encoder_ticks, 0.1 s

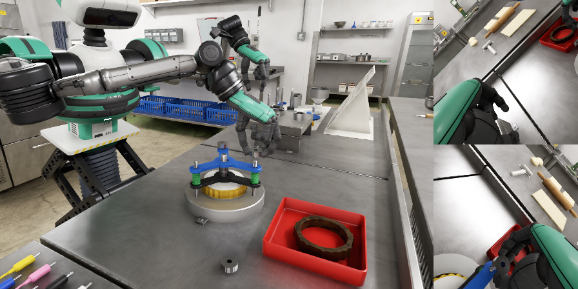R joints 99 23 -78 77 -111 67 -152, 648 -1 148, 0 0 -100, 88 47 0, 23, tips 15 27 125, 23 66 125, 6 64 125, -10 41 61, -21 41 55. L joints 58 66 -15 125 67 -95 35, 489 283 237, 7 -1 -100, -100 6 -7, 20, tips 15 -23 124, 15 -71 126, 6 -44 74, -10 -41 66, -22 -39 59. Torso joints 181. Base. Camera 905 -506 369, -55 76 -35, 81 58 0
3179,2308,1160,2929,783,2810,317,23,15,27,125,23,66,125,6,64,125,-10,41,61,-21,41,55,2712,2798,1872,3466,2812,969,2449,20,15,-23,124,15,-71,126,6,-44,74,-10,-41,66,-22,-39,59,181,0,0,2048

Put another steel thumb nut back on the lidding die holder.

3169,2311,1155,2935,776,2800,322,8,15,34,123,23,63,124,6,61,125,-10,41,61,-21,41,55,2712,2799,1872,3466,2812,969,2449,20,15,-23,124,15,-72,126,6,-44,74,-10,-40,66,-21,-39,59,181,0,0,2048
